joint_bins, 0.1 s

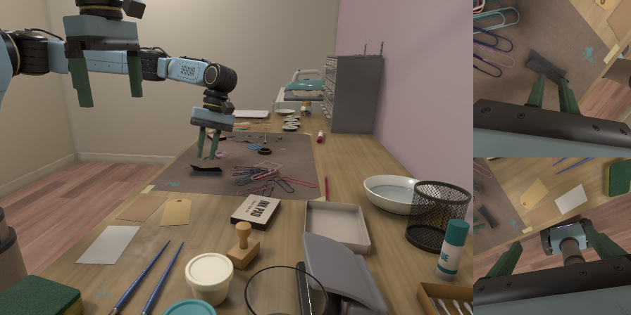R joints 106 -1 -88 69 -76 97 -109, 450 69 249, 0 0 -100, 0 -100 0, 110. L joints 78 56 -84 80 101 -85 -34, 478 344 54, -12 -27 -95, -81 -53 26, 24. Torso joints 176. Camera 843 -338 312, -35 88 -33, 93 37 -2

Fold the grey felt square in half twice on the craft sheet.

129 128 128 128 128 129 128 255 138 128 116 136 121 130 117 55 126
